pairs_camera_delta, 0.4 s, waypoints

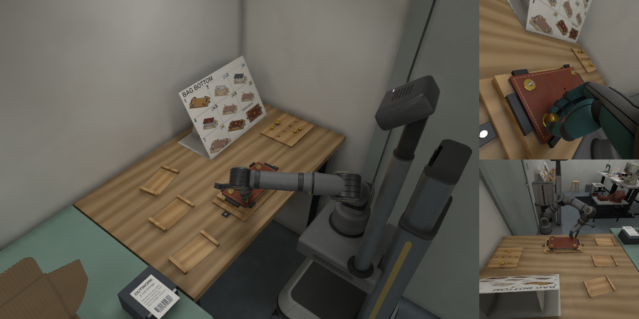R 21 131 1307, -1 76 65, 31 -62 72, 11, tips 12 27 104, 20 51 105, 5 50 105. Base. Camera 1006, 1 -76 -65

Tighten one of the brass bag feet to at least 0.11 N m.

position x=+0 y=+0 z=-1 rotation rx=+0.0 ry=-13.5 rz=-11.6 grip=+6 thumb thumb_x=+0 thumb_y=-3 thumb_z=+0 index index_x=+0 index_y=+4 index_z=+0 middle middle_x=+0 middle_y=+3 middle_z=+0 | base forward=+0 left=+0 turn_left=+0.0
